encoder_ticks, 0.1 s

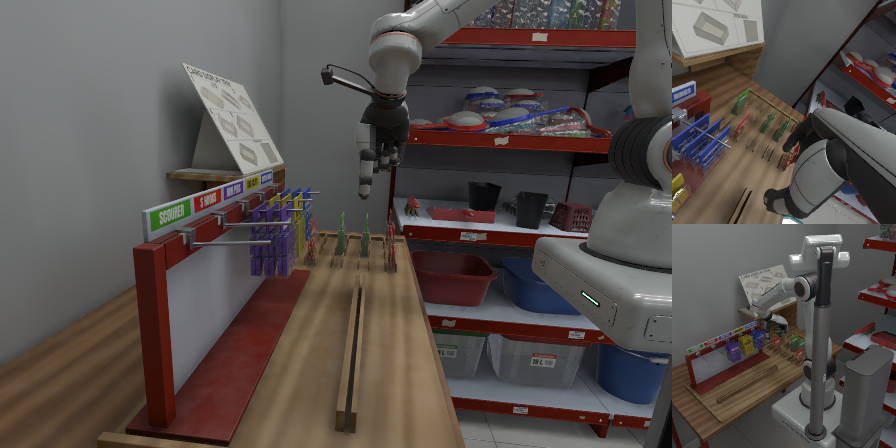R joints 4 6 119 -63 67 93, 535 -164 246, 6 1 -100, 2 -100 -1, 49, tips 21 18 177, 21 114 178, 9 62 105, -14 57 94, -30 55 85. Torso joints 588. Base. Camera 518 644 356, 9 -97 -24, -99 -10 4
2099,2113,3398,1334,2811,3106,49,21,18,177,21,114,178,9,62,105,-14,57,94,-30,55,85,588,0,0,2048

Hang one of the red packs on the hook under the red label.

2170,2095,3453,1317,2738,3118,49,21,18,177,21,115,178,9,62,105,-14,57,93,-30,56,84,588,0,0,2048
